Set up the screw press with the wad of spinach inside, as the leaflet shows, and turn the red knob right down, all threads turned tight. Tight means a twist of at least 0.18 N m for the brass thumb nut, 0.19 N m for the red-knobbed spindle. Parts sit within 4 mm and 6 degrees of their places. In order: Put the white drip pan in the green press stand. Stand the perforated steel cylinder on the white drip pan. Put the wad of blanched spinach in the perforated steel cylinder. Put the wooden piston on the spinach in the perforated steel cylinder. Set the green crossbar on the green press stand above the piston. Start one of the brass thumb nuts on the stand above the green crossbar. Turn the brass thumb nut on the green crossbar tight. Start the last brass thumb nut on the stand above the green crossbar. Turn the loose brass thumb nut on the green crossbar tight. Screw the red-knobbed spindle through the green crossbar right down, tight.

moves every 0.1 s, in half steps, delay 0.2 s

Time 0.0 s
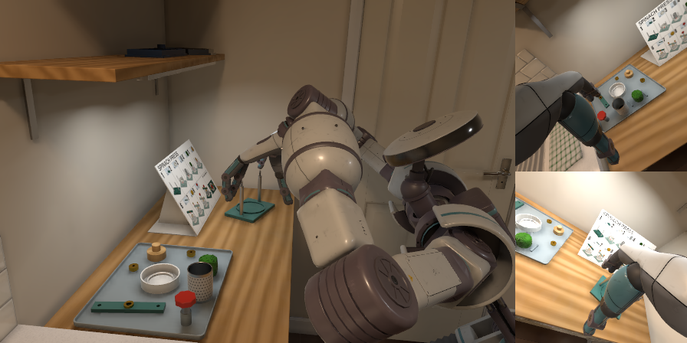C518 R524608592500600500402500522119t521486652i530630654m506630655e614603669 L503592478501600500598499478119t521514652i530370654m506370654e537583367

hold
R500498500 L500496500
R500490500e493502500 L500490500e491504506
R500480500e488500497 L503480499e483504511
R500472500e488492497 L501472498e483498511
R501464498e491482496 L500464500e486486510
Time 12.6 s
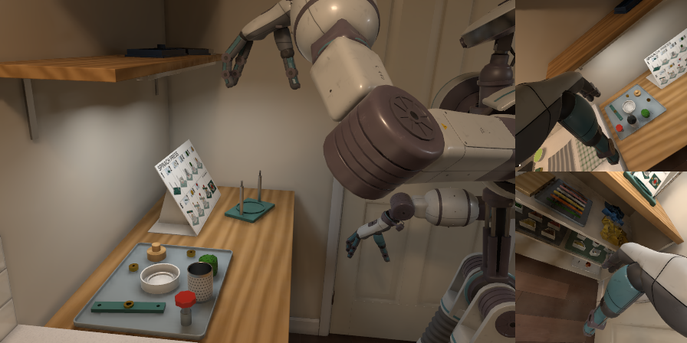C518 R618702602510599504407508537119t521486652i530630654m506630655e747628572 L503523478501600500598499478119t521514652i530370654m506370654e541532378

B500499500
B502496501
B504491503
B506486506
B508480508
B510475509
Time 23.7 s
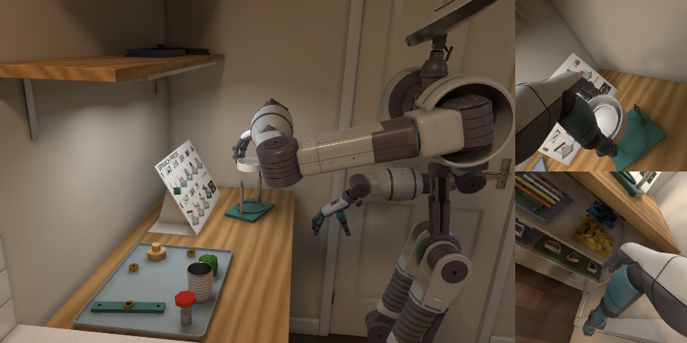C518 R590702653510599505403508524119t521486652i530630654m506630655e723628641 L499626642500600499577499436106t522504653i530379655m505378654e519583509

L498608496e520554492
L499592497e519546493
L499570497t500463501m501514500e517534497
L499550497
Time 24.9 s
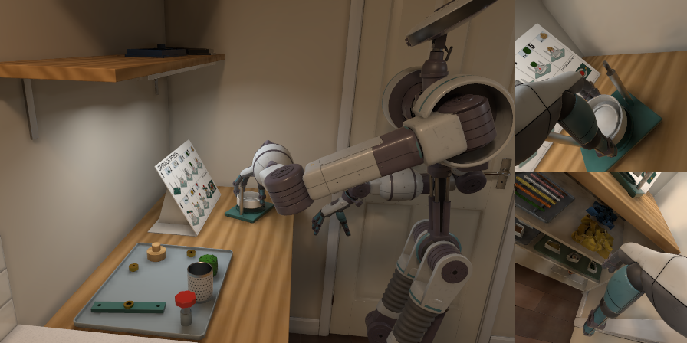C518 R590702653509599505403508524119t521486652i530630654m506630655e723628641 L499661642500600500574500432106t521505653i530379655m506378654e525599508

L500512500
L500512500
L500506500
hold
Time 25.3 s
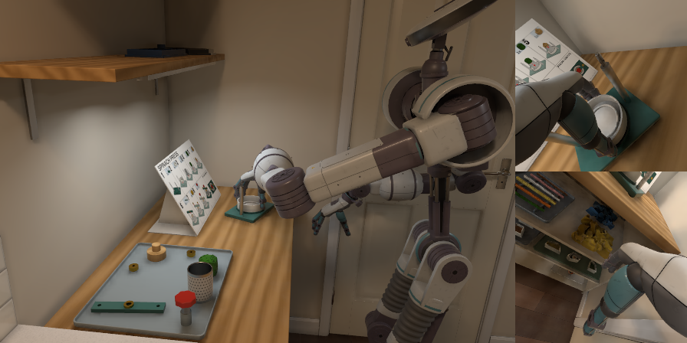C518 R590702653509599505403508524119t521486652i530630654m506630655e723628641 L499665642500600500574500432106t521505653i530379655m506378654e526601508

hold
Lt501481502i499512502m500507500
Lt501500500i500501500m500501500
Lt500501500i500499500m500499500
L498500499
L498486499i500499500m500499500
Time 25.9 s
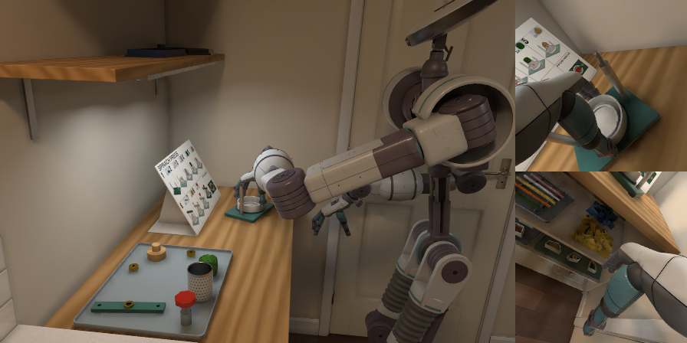C518 R590702653509599505403508524119t521486652i530630654m506630655e723628641 L499665642500600500574500432109t521507653i530378654m506378654e526601508

L500466500t500500501m500499500e488478499
L500442500500498500500t500503500i500500501m500495500
L499428494500496500500t500507498i500494499m500493500
L494424472500494500500t500505499i500494499
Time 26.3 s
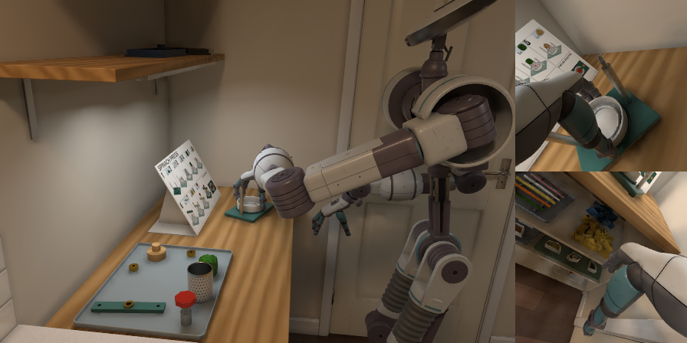C518 R590702653509599505403508524119t521486652i530630654m506630655e723628641 L499660642500600500574500433112t521508653i530377655m506376654e524598508

L487428443500492500500e483464450
L480450407498490499500e487472419
L474476381498490499500e496484394
L470494369499490497500e505494381
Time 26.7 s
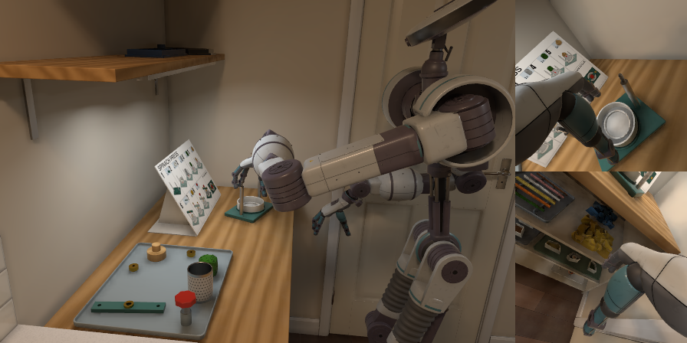C518 R590702653509599505403508524119t521486652i530630654m506630655e723628641 L497645634499600500577501436119t521514652i530370654m506370654e521591498

L468494368500490500500e513490379
L470494369498490499500e520488381
L471492370498490499500e525484384
L471494370498490499500e531482386
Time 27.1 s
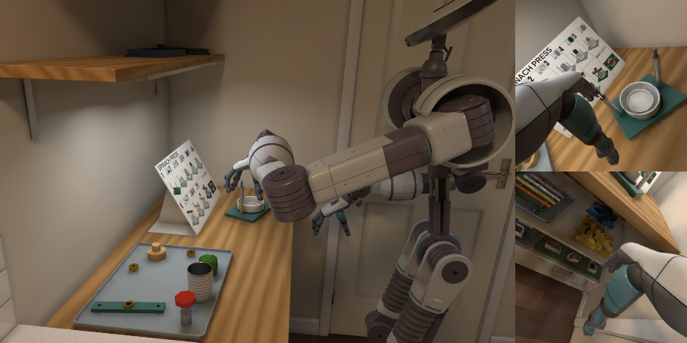C518 R590702653509599505403508524119t521486652i530630654m506630655e723628641 L491643607499600500582501442119t521514652i530370654m506369654e524589472

L470494369498490499500e534480388
L470492369498492499500e539478391
L471494370498492499500e544478395
L471490370500490500500e551474399
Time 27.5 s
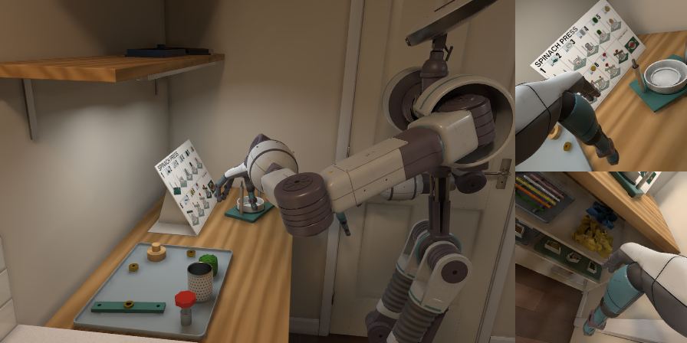C518 R590702653509599505403508524119t521486652i530630654m506630655e723628641 L485641579500600500586500448119t521514652i530370654m506369654e531586448

L471492370500490500500e554474404
L471494370498490499500e557472408
L470494369498490499500e557472415
L469492371500490500500e561470420
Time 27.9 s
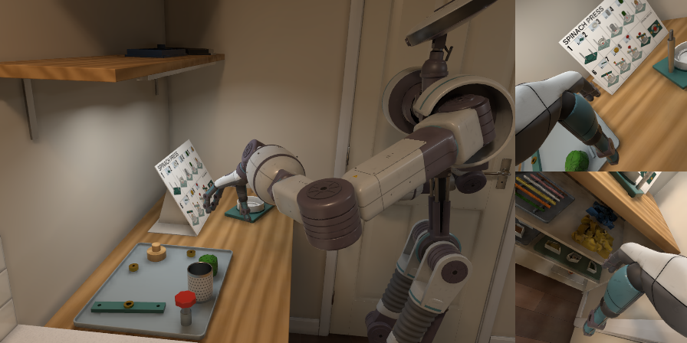C518 R590702653509599505403508524119t521486652i530630654m506630655e723628641 L479639551499600500589501454119t521514652i530370654m506369654e543580427

L470494369500490500500e562470426
L471492370500490500500e563468431
L471494370499492497500e561470437
L471490375500492500500e558472445
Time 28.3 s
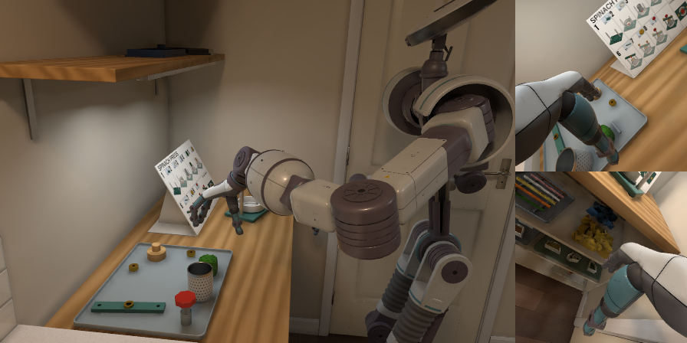C518 R590702653509599505403508524119t521486652i530630654m506630655e723628641 L472638524499600500592501461119t521514652i530370654m506369654e556574411

L472496383500490500500e552476455
L479514409500490500500
L486528438500492500500
L493542471
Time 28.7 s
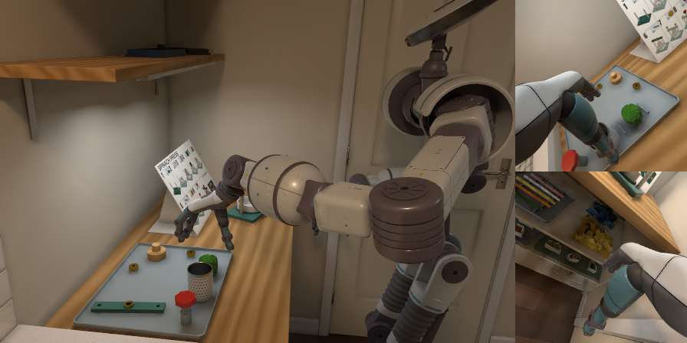C518 R590702653509599505403508524119t521486652i530630654m506630655e723628641 L467637498500600500594500467119t521514652i530370654m506369654e567569401

L497542491
L500528500
hold
hold
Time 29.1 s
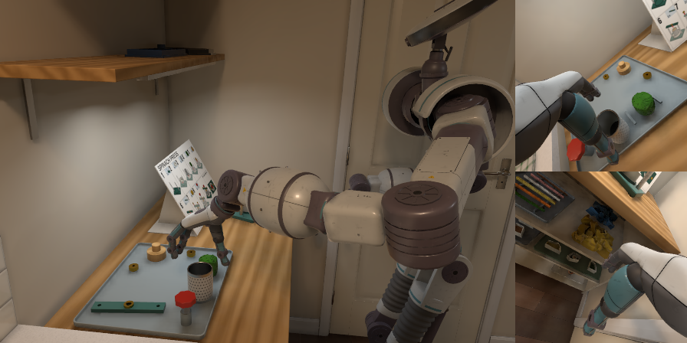C518 R590702653509599505403508524119t521486652i530630654m506630655e723628641 L465645492500600501595500469119t521514652i530370654m506369654e569572401

L500500500
Lt500497501i500502500m500502500
L500506500t500493501i500505501m500506500
L500512500t500490501i500507501m500509500
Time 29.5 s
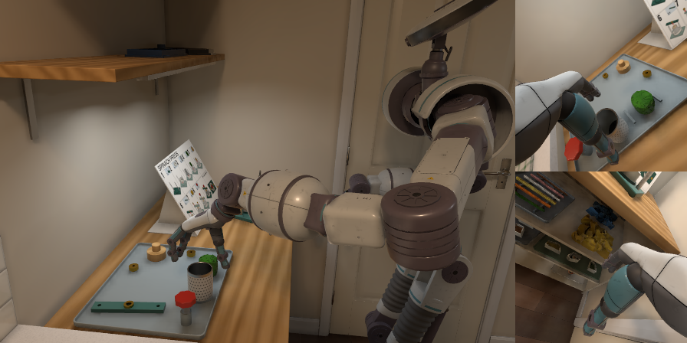C518 R590702653509599505403508524119t521486652i530630654m506630655e723628641 L466645492500600500595500469119t521514652i530371654m506370654e569572401

L500522500t500490500i500509500m500510500
L500528500t500490500i500510500m500510500
L500532500t500490500i500510500m500510500
L500530500t500495500i500505500m500505500
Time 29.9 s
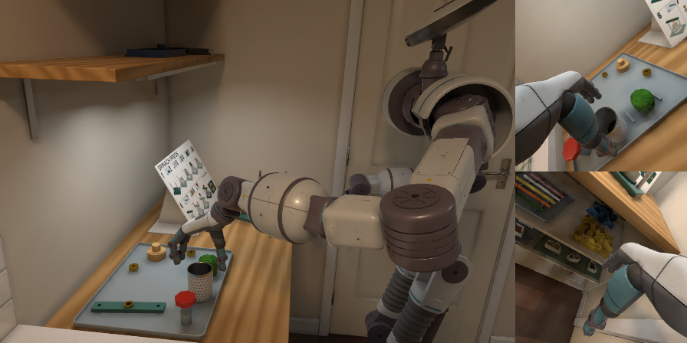C518 R590702653509599505403508524119t521486652i530630654m506630655e723628641 L466649492500600500595500469100t521501653i530381655m506380654e569573401

L500524500t500496500i500505500m500505500
L500516500t500496500i500502500m500501500
L500508500t500488500i500506500m500504500
Lt500499500i500501500m500502500
